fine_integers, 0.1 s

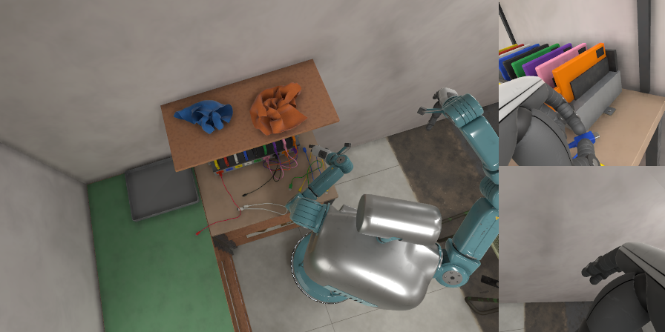R 473 -23 654, 0 0 -100, 100 0 0, 96, tips 15 -12 123, 21 106 124, 4 106 125. L 462 302 85, 48 18 -86, 12 -98 -14, 2, tips 18 -35 106, 18 -58 107, 7 -45 63. Base. Camera -202 248 1653, 27 21 -94, 39 -92 -9
47303,-2316,65367,-22191,-22217,52,9600,1504,-1201,12308,2121,10563,12425,404,10632,12533,46211,30214,8500,-28734,-1229,-7606,173,1777,-3450,10609,1843,-5767,10728,670,-4480,6286,0,0,0

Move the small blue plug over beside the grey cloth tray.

47232,-2268,65396,-22196,-22220,50,9600,1500,-1198,12309,2123,10560,12426,403,10630,12534,45063,29136,10700,-29208,2197,-7991,0,1799,-3783,10431,1838,-5472,10560,672,-4482,6277,1,4,-2
